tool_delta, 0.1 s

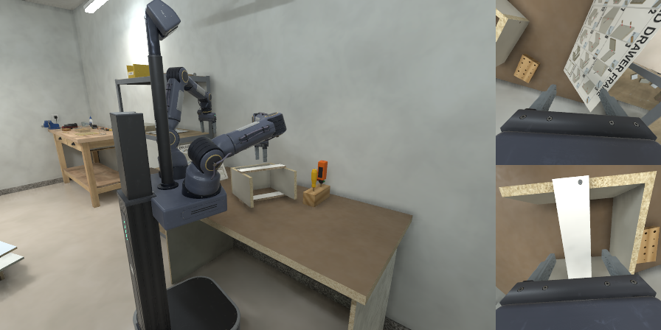R 72 359 1391, 4 100 -9, -39 10 92, 90. L -265 239 1682, 4 99 12, -90 -2 44, 84. Base. Camera 597, 0 27 96, 100 1 0

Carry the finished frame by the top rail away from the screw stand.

R497497530499501501494 L500500500500500500500 B500500500
